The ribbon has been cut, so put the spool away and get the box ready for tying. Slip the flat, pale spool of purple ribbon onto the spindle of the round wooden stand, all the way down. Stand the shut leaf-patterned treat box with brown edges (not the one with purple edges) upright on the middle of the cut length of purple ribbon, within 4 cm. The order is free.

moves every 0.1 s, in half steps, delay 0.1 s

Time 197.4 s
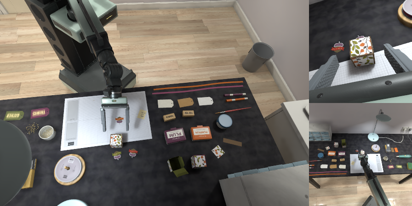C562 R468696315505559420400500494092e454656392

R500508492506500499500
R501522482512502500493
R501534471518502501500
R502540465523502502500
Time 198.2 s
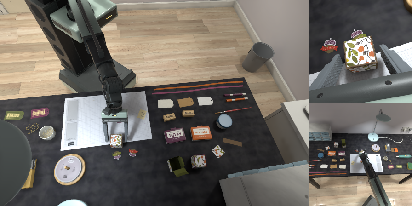C562 R468707306502576435400500496074e456656374

R502514487510500500500
hold
hold
R498500500500500500493
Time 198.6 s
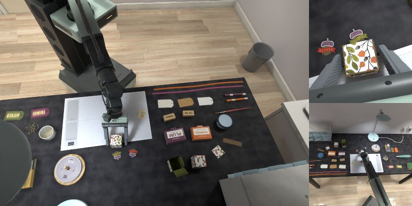C562 R468710304502579439400500497074e457656368

hold
R500500500500500500493
hold
R500500500500500500493
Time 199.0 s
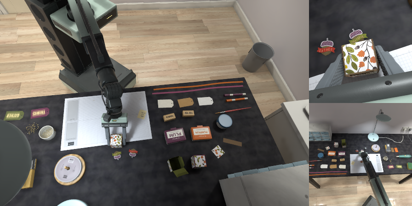C562 R468710304502579439400500496060e457656368

hold
R500498500500500500493
hold
R500500500500500500493
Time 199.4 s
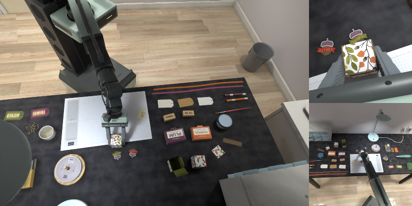C562 R468710304502579439400500496053e457656368

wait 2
R504484501490500500500
R513466506478500500500
R530450517469500500500
R548444528467500498500
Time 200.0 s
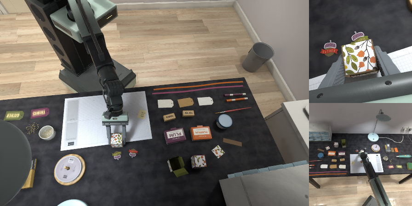C562 R469706304502575433400500497053e458656372

R567452542473500497500
R581466554482498499500
R586482559490498500500
R589492562496498499500
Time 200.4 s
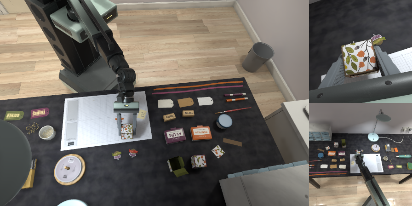C562 R483697313503560420400500496053e468656388

R592498564500496500500
R589502562
R589502562
R589500562502496500500
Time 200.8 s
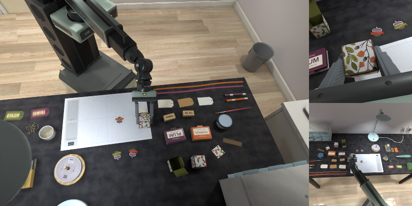C562 R502696326504559419400500495053e484656400

R589500562
R590500564500496498500
R590502564
R589502562500498500500
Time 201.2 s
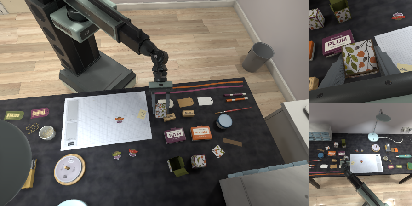C562 R522696340506559419400500493053e500656411

R589502562502498500500
R587500563500496500500
R587500563
R587500563
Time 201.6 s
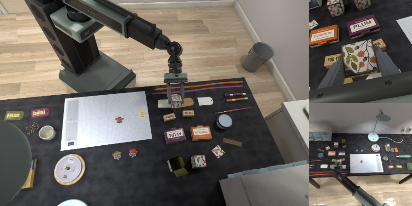C562 R541696354507559420400500491053e516656422

R589502562502498500500
R589502562502496500500
R589508562504496499500
R585516563510498500500
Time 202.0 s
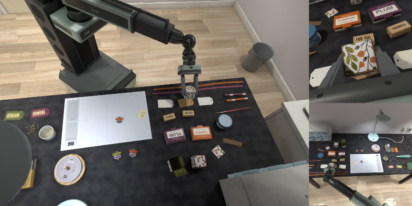C562 R561696367508559420401500490053e533656433

R574532555518498501500
R560544548525498503500
R537544532527498503500
R522540520525498501500
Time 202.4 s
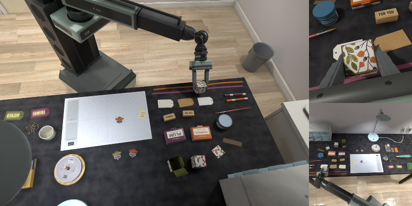C562 R577702379508568427401500488053e549656438

R510530510521500502500
R505522507514500501500
R503512504508500500500
hold
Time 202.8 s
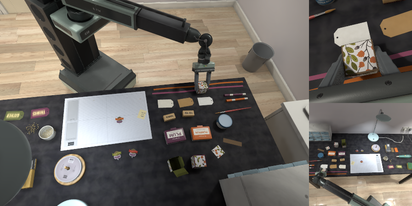C562 R581709383508578438401500488053e553656435

R500500500
hold
R500498500500500500532
hold
hold
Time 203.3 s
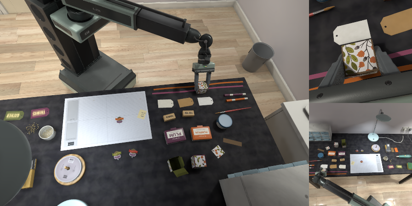C562 R581709383508579439401500488053e553656434

hold
hold
hold
R499496504498500500500
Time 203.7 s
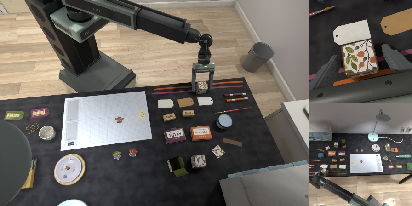C562 R581709383508579439401500488085e553656434

R497484525490500500500
R493466548479500498500
R492452567471500497500
R491444573469500496500
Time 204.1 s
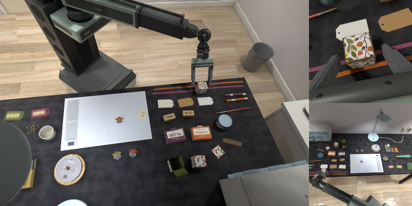C562 R580705390508572431401500488085e551656442

R492446567471500495500
R492452554475500497500
R496470531486500499500
hold
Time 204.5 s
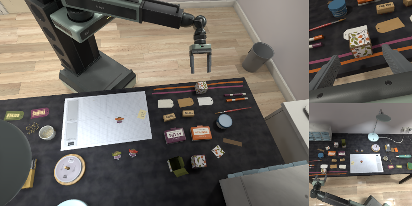C562 R578694403510557418401500488085e547656463

hold
hold
hold
hold
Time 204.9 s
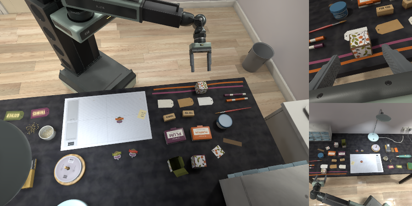C562 R578694403510556418401500488085e547656465

R500500500500500500500
hold
hold
hold
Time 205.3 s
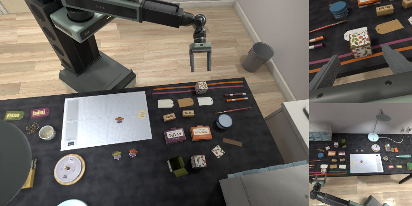C562 R578694403510556418401500488085e547656465

done
